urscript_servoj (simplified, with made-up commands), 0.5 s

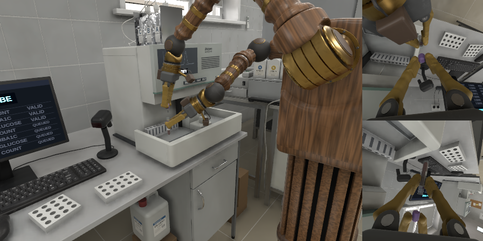R joints 96 -17 61 78 35 46 -82, 506 245 201, 66 48 -57, -59 81 1, 10. L joints 144 -10 -8 102 13 -32 20, 514 251 283, 18 10 -98, -49 87 0, 13. Torso joints 428. Camera -90 770 478, 68 -66 -32, -71 -70 -4
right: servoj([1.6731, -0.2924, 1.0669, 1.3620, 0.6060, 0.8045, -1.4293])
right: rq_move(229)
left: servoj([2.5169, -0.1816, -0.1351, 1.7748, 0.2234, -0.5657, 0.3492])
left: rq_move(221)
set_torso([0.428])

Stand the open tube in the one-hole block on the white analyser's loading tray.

right: servoj([1.6787, -0.2608, 1.0632, 1.3994, 0.5895, 0.8199, -1.4068])
right: rq_move(254)
left: servoj([2.4887, -0.1502, -0.1630, 1.7838, 0.2112, -0.5061, 0.3277])
left: rq_move(255)
